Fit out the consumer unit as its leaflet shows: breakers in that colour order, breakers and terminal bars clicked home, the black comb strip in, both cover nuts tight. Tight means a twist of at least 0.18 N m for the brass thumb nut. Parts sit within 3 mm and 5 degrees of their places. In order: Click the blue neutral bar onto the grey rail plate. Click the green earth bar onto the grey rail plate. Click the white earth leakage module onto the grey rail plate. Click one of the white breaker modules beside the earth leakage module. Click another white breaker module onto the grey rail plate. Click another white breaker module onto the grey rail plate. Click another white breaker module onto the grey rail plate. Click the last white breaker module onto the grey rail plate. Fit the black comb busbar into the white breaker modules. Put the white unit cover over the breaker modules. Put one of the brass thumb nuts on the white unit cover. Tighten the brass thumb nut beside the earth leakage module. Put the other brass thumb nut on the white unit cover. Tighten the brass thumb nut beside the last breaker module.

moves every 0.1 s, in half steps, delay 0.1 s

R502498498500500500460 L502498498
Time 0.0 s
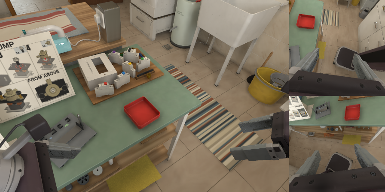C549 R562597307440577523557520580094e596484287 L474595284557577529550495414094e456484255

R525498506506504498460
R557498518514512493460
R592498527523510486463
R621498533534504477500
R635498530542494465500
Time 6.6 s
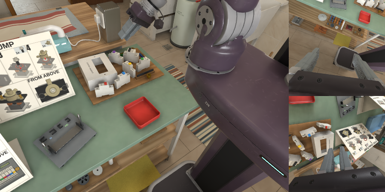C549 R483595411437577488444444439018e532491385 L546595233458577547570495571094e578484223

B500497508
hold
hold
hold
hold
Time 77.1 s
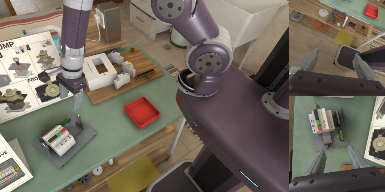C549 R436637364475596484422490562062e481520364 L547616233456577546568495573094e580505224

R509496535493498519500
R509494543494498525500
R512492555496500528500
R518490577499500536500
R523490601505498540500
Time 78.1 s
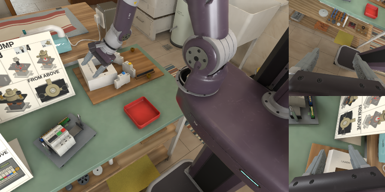C549 R447634410438578491430452553062e505528390 L547616233456577546568495573094e580505224

R540500605524494468500
R532500584518494467500
R525500562512496471500
R520500551508498473500
R519500547506498473500
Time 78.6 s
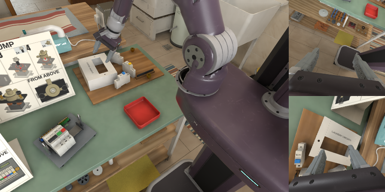C549 R456634434459591501417463542062e505525400 L547616233456577546568495573094e580505224

R524500552504496472500
R529500564502494468500
R536506586499494460500
R541514601499496458500
R536528586500498468500
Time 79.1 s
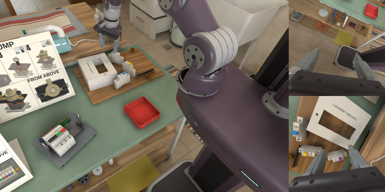C549 R464636452488599500408489538062e501531408 L547616233456577546568495573094e580505224

R522538557501498482500
R510528527
hold
hold
hold
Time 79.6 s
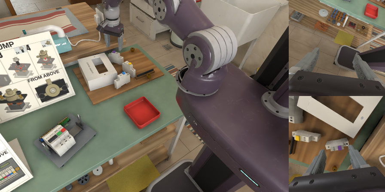C549 R468642463500600499407500537062e500547414 L547616233456577546568495573094e580505224

hold
hold
hold
R498498498
hold
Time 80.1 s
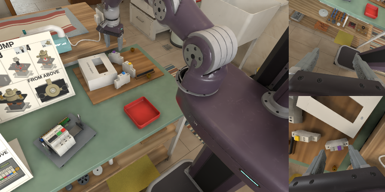C549 R468642463500600500407500537062e500547414 L547616233456577546568495573094e580505224

hold
hold
R504516498
R506534498
R506544498
R504546500
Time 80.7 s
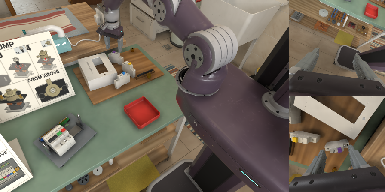C549 R468646463500600500407500537062e500550415 L547616233456577546568495573094e580505224

R502538500
R502528498
R502514498
hold
hold
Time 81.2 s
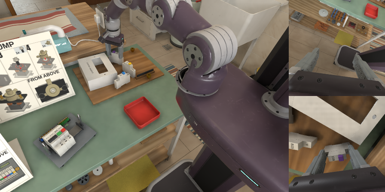C549 R468655463500600500407500537062e499557416 L547616233456577546568495573094e580505224

R502498498500500498460
R502498498500500498460
R502498498500500500460
R502498500500500500490
R502498500500500500490
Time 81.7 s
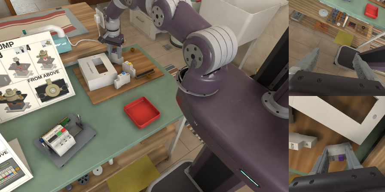C549 R468655463501600500407501537044e499557416 L547616233456577546568495573094e580505224

R502498498500500500490
hold
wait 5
R504498498
hold
hold
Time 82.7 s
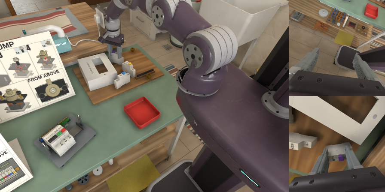C549 R468655462501600500407501537044e499557416 L547616233456577546568495573094e580505224

hold
R502462498504494500500
R502422498508488499500
R502388496518480497500
R503372490527470492500
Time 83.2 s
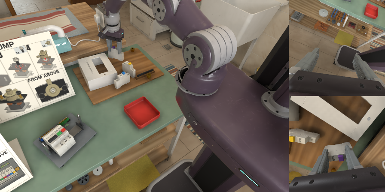C549 R469645462501600505405499532044e500549414 L547616233456577546568495573094e580505224

R501364480539462489500
R500368470545456485500
R499384452545452481500
R495406436543450479500
R492436420538448477500
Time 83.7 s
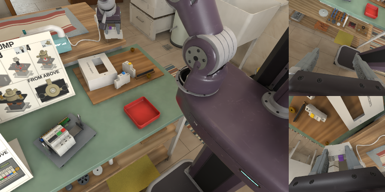C549 R468612454503590543400506493044e502516395 L547616233456577546568495573094e580505224

R491460408532446476500
R490484394524442474500
R488504387516436471500
R484514383510434469500
R480518385506432470500e490492447
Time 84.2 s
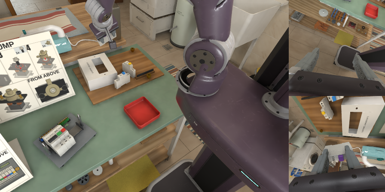C549 R465607426493577563423535447044e504505373 L547616233456577546568495573094e580505224

R476520389502432470500e487492453 Le502500502
R472522390498432468500
R468524394490432469500
R465522398484434469500
R467520406480440471500
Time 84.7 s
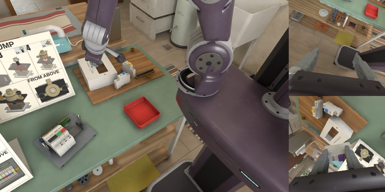C549 R457613396479583552480548415044e501504360 L547616233456577546568495573094e580505224

R468518416480446475500
R471514432480454479500
R474510444483462481500
R476508452485468485500
R479508455485470487500
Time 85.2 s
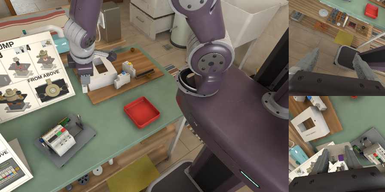C549 R450617377481594529528533410044e495503356 L547616233456577546568495573094e580505224

R477508454485470485500
R474510450485468485500
R467514436483462483500
R460520423481456481500
R454540413481450481500
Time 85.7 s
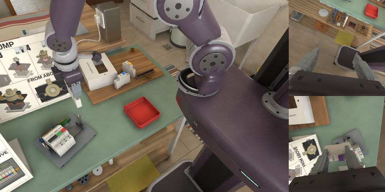C549 R442621362490599511559515421044e489506353 L547616233456577546568495573094e580505224

R454564413481452485500
R470592444487468493500
R488610477
R500600496498498502500
R502574502
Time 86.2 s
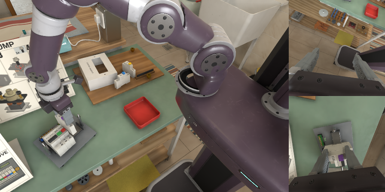C549 R434644347500600500580500440044e474526348 L547616233456577546568495573094e580505224

R502538502
R502510500
hold
hold
hold
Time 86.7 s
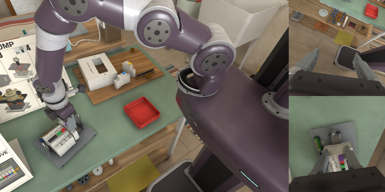C549 R435652347499600500580501440044e470534348 L547616233456577546568495573094e580505224

hold
R500498502
hold
hold
R502498502
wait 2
R500500498502498502500
R500502494
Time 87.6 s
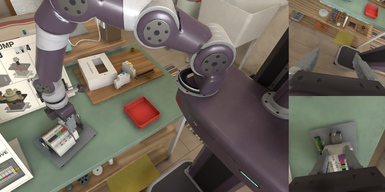C549 R434652347499600500580501440044e470534348 L547616233456577546568495573094e580505224

R500504496502500502500
R502504498
R504506500
R504508500
R502510502
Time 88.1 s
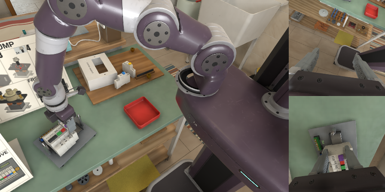C549 R434654347498600501580503440044e470535347 L547616233456577546568495573094e580505224

R502512502
R502516502
R502518502
R500516502
hold
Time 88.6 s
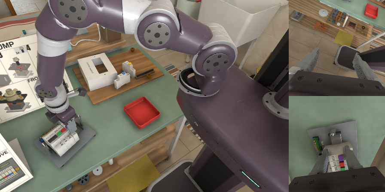C549 R434655347497600501580503440044e469537347 L547616233456577546568495573094e580505224

R502512502
hold
R502510502
R502502502
R502494502
hold
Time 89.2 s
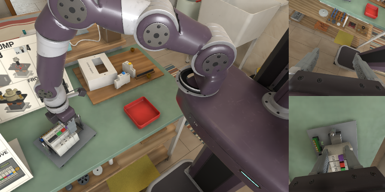C549 R434655347498600501580502440044e469537347 L547616233456577546568495573094e580505224

R502492502
hold
hold
R502496500502500500515
R502496500502500500511
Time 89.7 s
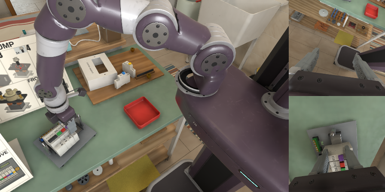C549 R434655347498600501580502440050e469537347 L547616233456577546568495573094e580505224

hold
hold
hold
R502500502
hold
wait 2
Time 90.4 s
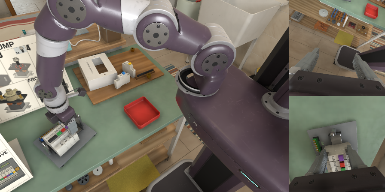C549 R434655347498600502580503440055e469537347 L547616233456577546568495573094e580505224

R502464500
R502428504500502502500
R506418530507514510500
R510428557515526517507
R511454563517528519500
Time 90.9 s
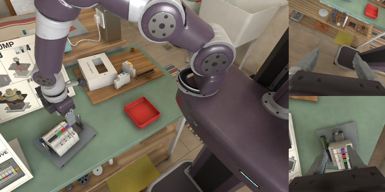C549 R434642351493600505576509435055e474526348 L547616233456577546568495573094e580505224

R508476558517524517500
R505490544515518515500
R505494536515516515500
R506494534515516515500
R507494536515516515500e506500500
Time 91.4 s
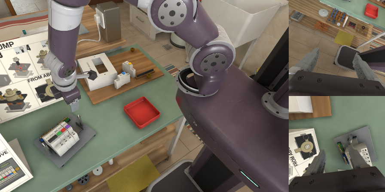C549 R436637363481596520560527425062e479520351 L547616233456577546568495573094e580505224

R507494540515518517500e502502502
R507494546517522519500e508506501 Le500500498
R512492561522530524500
R522488577524540530500
R537488596518552533500
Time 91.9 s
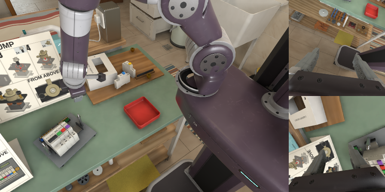C549 R438636377470586542534551421062e481521351 L547616233456577546568495573094e580505224

R554490606508562529500
R570492605494566525500
R581496598481568517500
R584498580464564507500
R581500560454556501500
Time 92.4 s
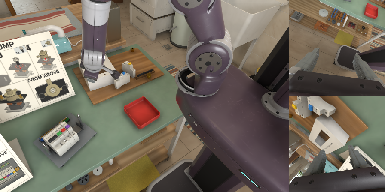C549 R454634404481583553474548416062e487522364 L547616233456577546568495573094e580505224

R563500542458542499500
R546500529466532498500
R534500520472524498500
R529500516478518498500
R527502514482516497500
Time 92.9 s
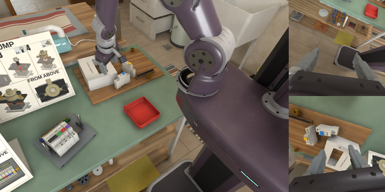C549 R468634414495597526447519417062e493515382 L547616233456577546568495573094e580505224

R527502516482518499500
R534504520478522500500
R540510523474524500500
R538526523476524500500
R532538524482522501500
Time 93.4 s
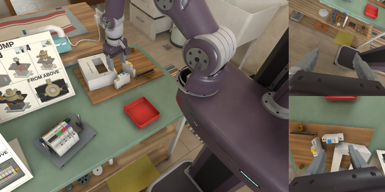C549 R476637419500600506432504427062e497516393 L547616233456577546568495573094e580505224

R519526513492514501500
R508508503
R502498498
hold
hold
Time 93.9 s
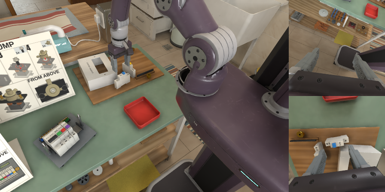C549 R480641422500600500426500433062e499521400 L547616233456577546568495573094e580505224

hold
R500516502
R500536502
R500548500
R500548500
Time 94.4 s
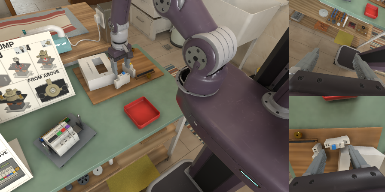C549 R479647422500600500426500433062e498524401 L547616233456577546568495573094e580505224

R502540500500500500500
R502528500
R502514498
R502504498
hold
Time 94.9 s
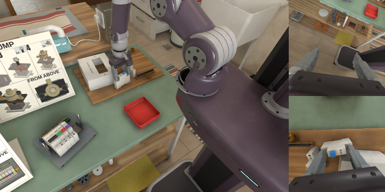C549 R479655422500600500426500433062e495532404 L547616233456577546568495573094e580505224

R502498500500500500460
R502498500500500500460
R502498500500500500460
R502498498500500500490
R502498498500500500490
R502498498500500502490
hold
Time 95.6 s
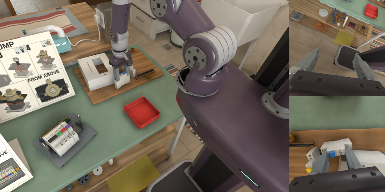C549 R479655422500600500426500433044e495532404 L547616233456577546568495573094e580505224

R502498500500500500500
hold
hold
hold
R500464498500504502500
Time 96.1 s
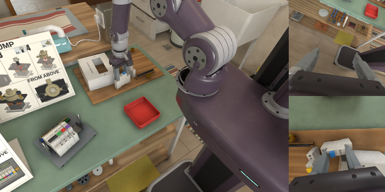C549 R479655422500600500426500433044e495532404 L547616233456577546568495573094e580505224

R496428494500510506500
R489410485499518516500
R482410477500522524500
R480426475498520526500
R482446477496516524500
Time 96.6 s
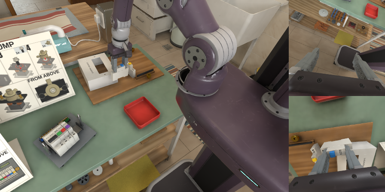C549 R477639419489599501419492442044e501517398 L547616233456577546568495573094e580505224

R480456479496516522500
R478456476494518525500e521468478
R473446464488522531500e525464480 Le502502504
R465434454483526537500e530462474
R455420439473534540500
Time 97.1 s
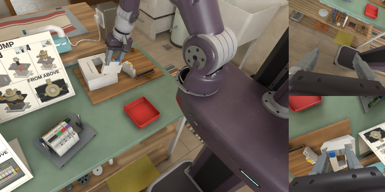C549 R471625412466594499415469458044e508507392 L547616233456577546568495573094e580505224

R450414425463540537500
R448422420457538521500
R450440417458532505500
R452462413459530493500
R451478411461528485500
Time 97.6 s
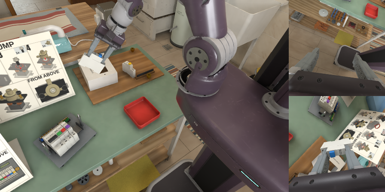C549 R458606392444582488417444502044e513496378 L547616233456577546568495573094e580505225

R458496421470524478500
R467512434480520471500
R476520446488518471500
R481524455494518472500
R483526463500516474500
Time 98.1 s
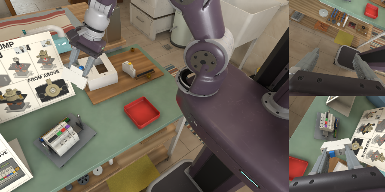C549 R447606372459589479411467532044e505497368 L547616233456577546568495573094e580505225

R486526467502516474500
R486526469504516476500
R486528467506516475500
R485532463510516475500
R483542461512518473500
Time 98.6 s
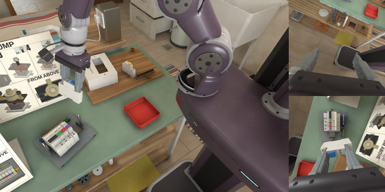C549 R443615362480597486412488545044e494503361 L547616233456577546568495573094e580505225

R479564457514522475500
R477586458515522479500
R486606471509514487500
R497614488504508496500
R504598500
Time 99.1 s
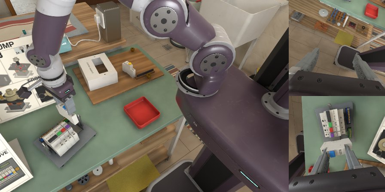C549 R437635352500600500419500558044e477521351 L547616233456577546568495573094e580505225

R504572504
R504538502
hold
hold
hold
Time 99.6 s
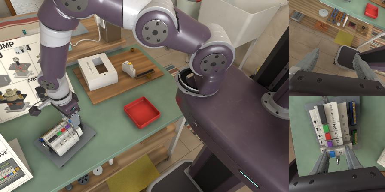C549 R437652351500600500420500560044e470533351 L547616233456577546568495573094e580505225

hold
hold
R500500498500500502500
R500502494
R500502494498500502500
R500504498
